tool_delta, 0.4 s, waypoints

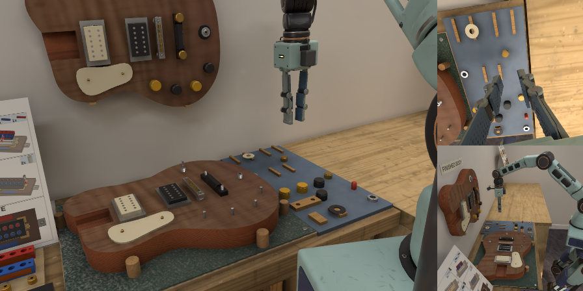R 184 261 879, 0 100 0, 83 0 56, 30. Base. Camera 412, -2 36 93, 100 5 0

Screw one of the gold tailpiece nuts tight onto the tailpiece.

R527494571500500500500 B500500500
